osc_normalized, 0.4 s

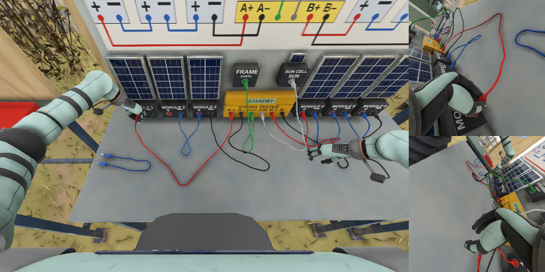R 350 -410 86, 13 -6 -99, 42 91 0, 26, tips 13 20 105, 18 58 105, 3 59 106. L 549 289 80, 16 20 -97, 2 98 21, 8, tips 12 -27 104, 17 -48 105, 3 -48 105. Base. Head 0 54. Camera 72 -1 632, 57 0 -82, 0 -100 0

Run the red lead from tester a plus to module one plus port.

[0.000, 0.000, 0.000, 0.000, 0.000, 0.000, 0.37, 0.000, 0.000, 0.000, 0.000, 0.000, 0.000, 0.000, 0.000, 0.000, 0.033, -0.002, -0.001, 0.000, 0.000, 0.000, 1.00, 0.000, 0.000, 0.000, 0.000, 0.000, 0.000, 0.000, 0.000, 0.000, 0.000, 0.000, 0.000, 0.000, 0.000]
